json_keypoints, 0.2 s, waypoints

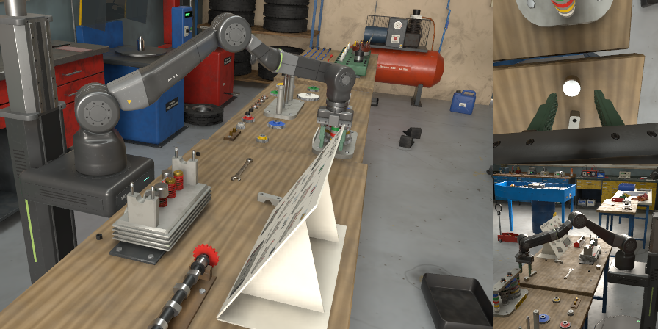R 685 373 885, 0 0 -100, 100 1 0, 53. Base. Camera 797 -1052 1400, -25 88 -40, 96 29 5
{"arm": {"points": [684.9, 373.3, 1004.7, 649.0, 373.0, 884.6, 721.5, 373.4, 884.9]}, "base": [0.0, 0.0, 0.000]}

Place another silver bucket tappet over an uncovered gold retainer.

{"arm": {"points": [679.3, 375.4, 986.3, 643.9, 375.4, 866.1, 716.4, 376.3, 866.6]}, "base": [0.1, -0.8, 0.001]}
